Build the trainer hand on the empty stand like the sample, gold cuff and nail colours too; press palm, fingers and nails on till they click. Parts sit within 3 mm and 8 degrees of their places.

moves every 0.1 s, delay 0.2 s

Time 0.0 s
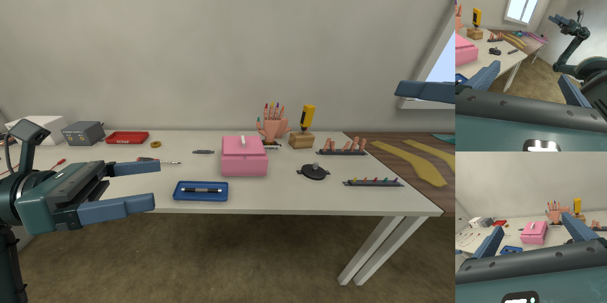C532 R574511320463506593593507537110e619578261 L471542301596507529530476408110e410607258

hold
B503499501
B511495505
B522490509
B533485514
B542481518
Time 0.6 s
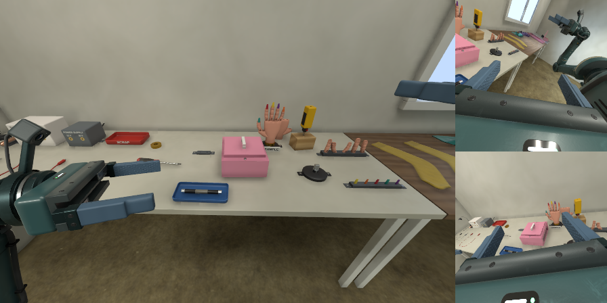C532 R574510320463506593593507537110e619578261 L471542302595507529530476408110e410607258

B550478522
B556475524
B561474526
B563473527
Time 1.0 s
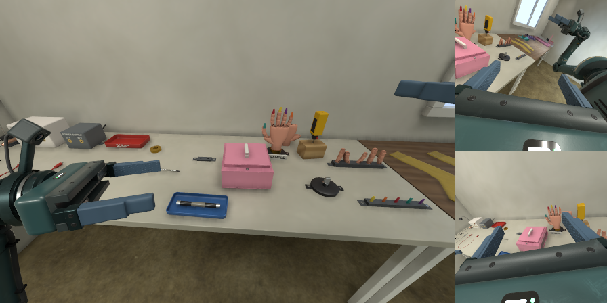C532 R574510320463506593593507537110e619578261 L471542301595507529530476408110e410607258

B563473527
B561474526
B556476524
B549478521
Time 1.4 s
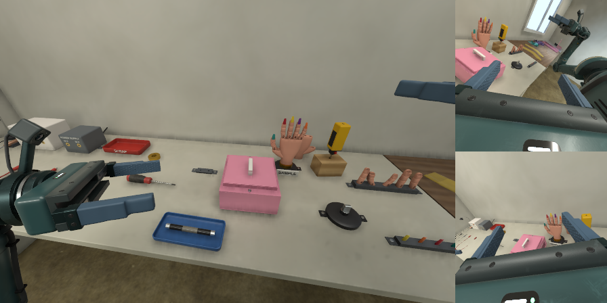C532 R574511320463506593593508537110e618578261 L471542301595508529530476408110e410607258

B542481518
B532486514
B522491510
B511495505
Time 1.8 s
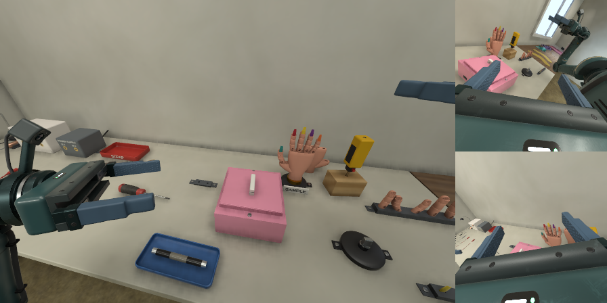C532 R574511320463506593593508537110e618578261 L471542301595508529530475408110e409607257

hold
hold
hold
hold
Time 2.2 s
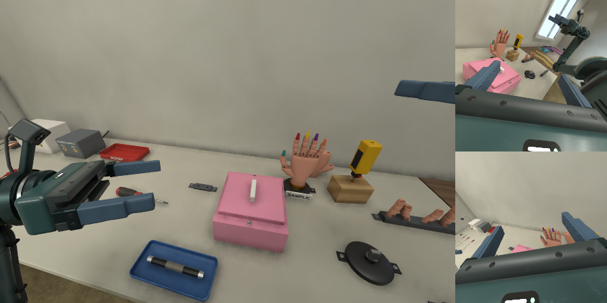C532 R574510320463506593593507537110e619578261 L471542301596507529530476408110e410607258

hold
hold
L495506511498496502494
L489512524496491504485
L483517535495487506500
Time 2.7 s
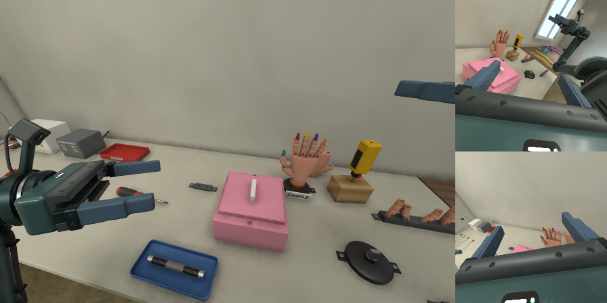C532 R574511320463506593593507537110e619578261 L471543303595509531532475408109e409607257

L480520541494485508486
L478523545493483508500
L477523547493482508494e492494504
L476523547493482508500e494494507
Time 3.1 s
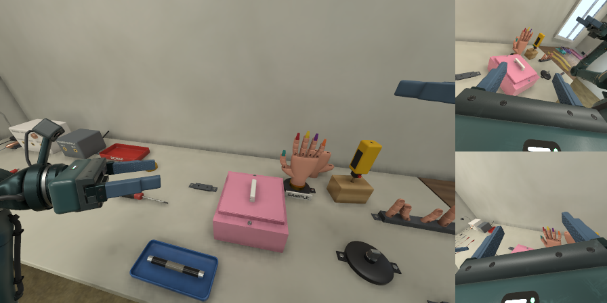C532 R574511320463506593593507537110e619578261 L462553322583523550555472422082e404604257

L475523547493483509497e493492509
L475524547493483509500e494492510
L475524548494483508500
L474525549494482508500
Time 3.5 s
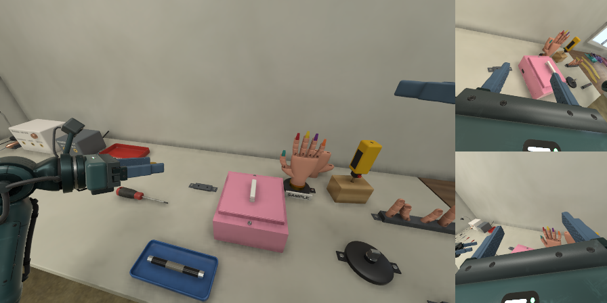C532 R574511320463506593593507537110e619578261 L453561339568536564573473438077e402601261

L473525550493482508500
L473525550493483508500
L473525549493483508500
L473525549494483508500e509491524
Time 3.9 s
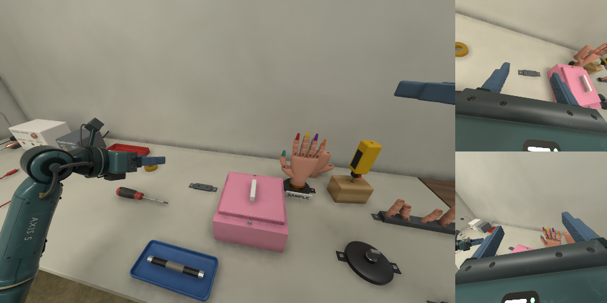C532 R574511320463506593593507537110e619578261 L441572359546550573589477460077e401597268

L473524549494483508500e512490526
L473525549494484508500e513488527
L473524549494484508500e514485528
L474524549494485507500e515482529
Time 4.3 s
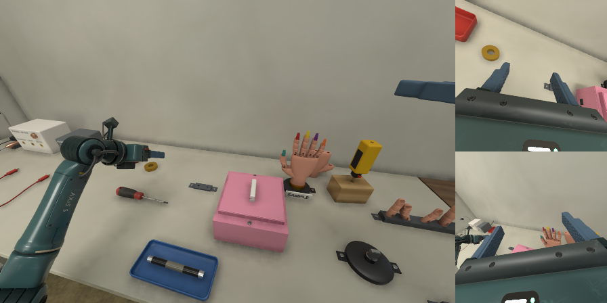C532 R574510320463506593593507537110e619578261 L430583379521561576598486484077e405593278

L476524548495486507500e509474529
L476525548495486507500e504465529
L477525546495487506500e506461530
L483525535497491504500e507468524
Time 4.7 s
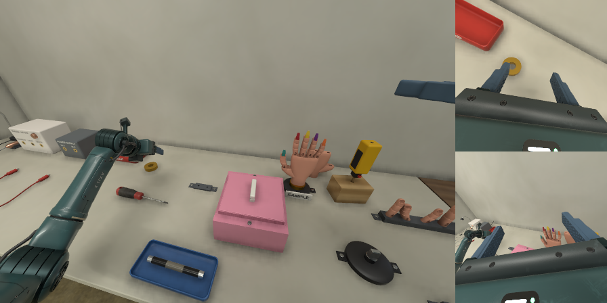C532 R574511320463506593593507537110e619578261 L419594399499569573600496505077e409582290

L491523522499495502500e506480515
L497514510e502490507
L500505504
hold
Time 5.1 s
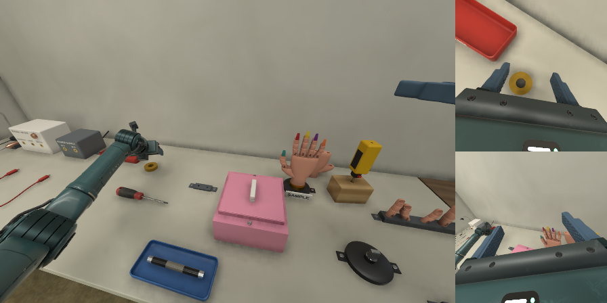C532 R574511320463506593593507537110e619578261 L413603409489571570599500515077e411572297

hold
L495507494
L491514489e484505489
L491522490
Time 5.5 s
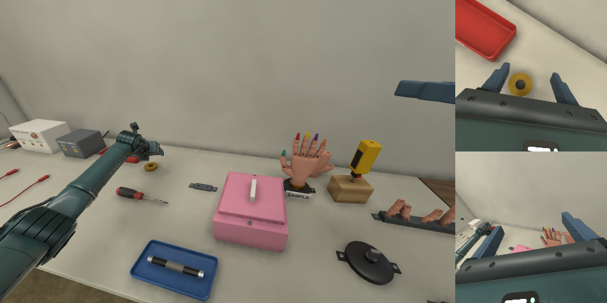C532 R574511320463506593593507537110e619578261 L413603409490570570599500515077e410573296

L496526495
L500525498
L500518500
L500509500
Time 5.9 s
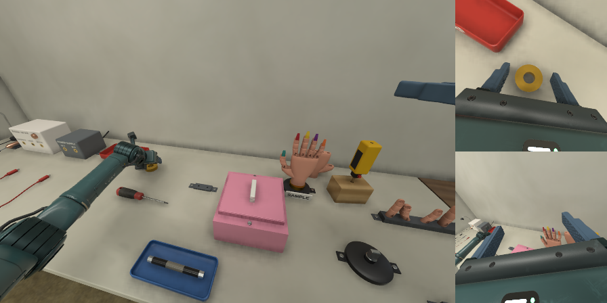C532 R574511320463506593593507537110e618578261 L410613406490570570599500515077e408576293

hold
hold
L500500500499500500460
L500500500499500500460
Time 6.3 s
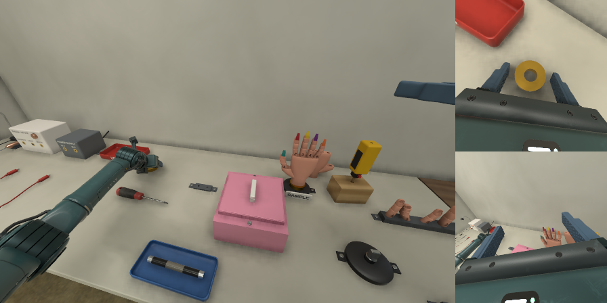C532 R574511320463506593593507537110e618578261 L410616406490570570599500515077e408577293

L500500500500500500460
L500500500500500500460
L500500500500500500460
L500500500500500500490
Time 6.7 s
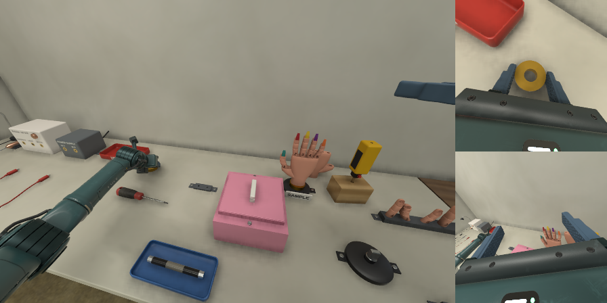C532 R574511320463506593593507537110e618578261 L410616406490571570599500515054e408577293

L500500500500500500490
L500500500500500500490
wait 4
L501488498
L504476495500501500500
L513469483500503500500
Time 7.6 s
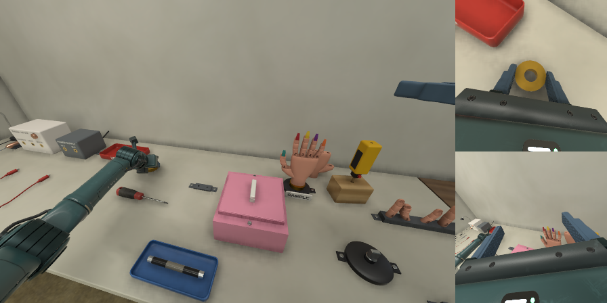C532 R574511320463506593593507537110e619578261 L411614406490571570599500515054e408576293

L522471470500504500500
L528475461500505500500
L531477459500506499500
L533478457500506499500
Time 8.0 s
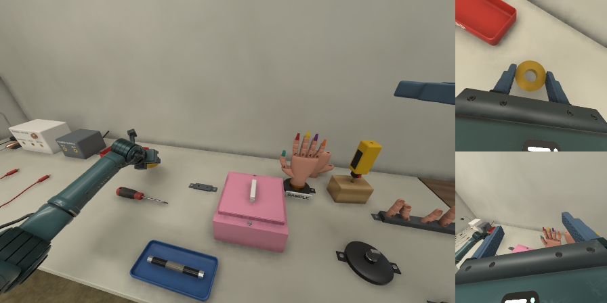C532 R574511320463506593593507537110e619578261 L419602395493571570600500510054e400578287

L532478457500506500500
L532478457499506500500
L532478458499505500500
L533478458500505500500
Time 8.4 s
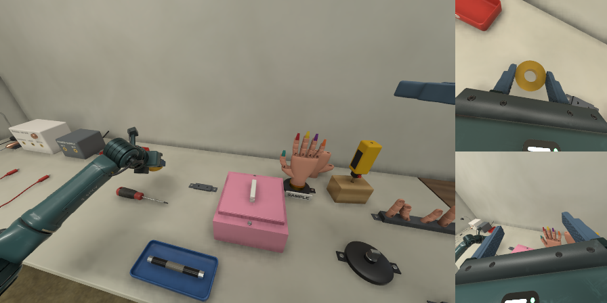C532 R574511320463506593593507537110e618578261 L432593378499571571600500501054e393579280

L533478457500505500500
L533478457500505499500
L532477457499505500500
L532477458499505500500
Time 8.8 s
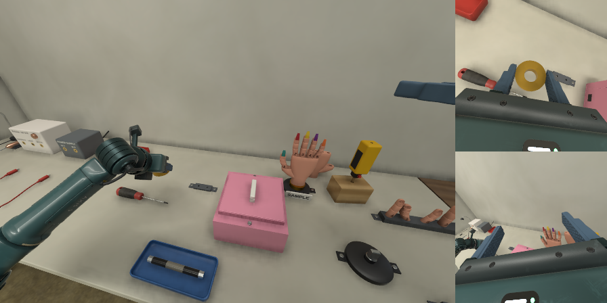C532 R574511320463506593593507537110e618578261 L445584360504570571600500494054e392579279

L532478459500505500500
L527482466500504500500e507493513
L520487475e503487513
L510493487
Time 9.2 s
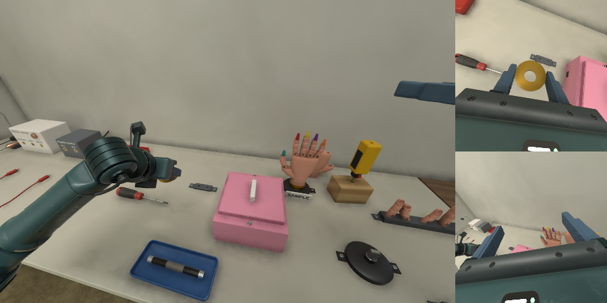C532 R574511320463506593593507537110e619578261 L458575344509570570599500488054e395577283

L504497495500501499500
hold
hold
B499500501
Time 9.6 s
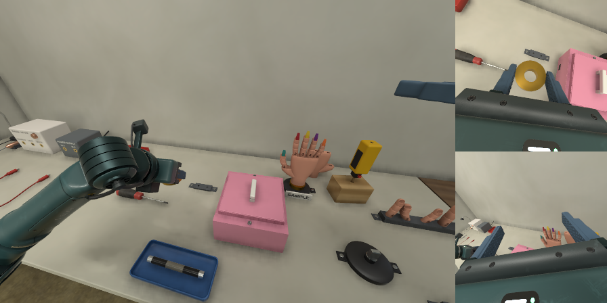C532 R574511320463506593593507537110e619578261 L461573340510571570599499486054e395575285

B497497507
B494492520
L500500500 B490486535
B486480549
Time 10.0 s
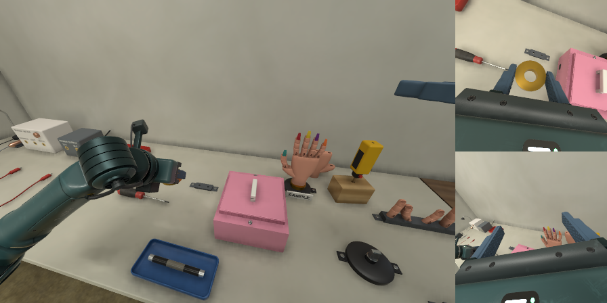C532 R574510320463506593593507537110e619578261 L461573341510571570599499486054e395575285

B482476560
B480472569
B479470575
B479468577
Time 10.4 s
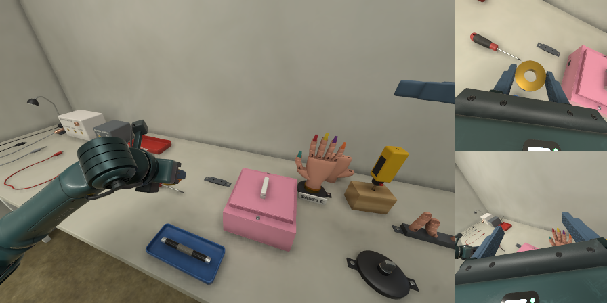C532 R574510320463506593593507537110e619578261 L460573341510571570599499486054e395575285

B479469576
B480470572
B482474564
B485478555
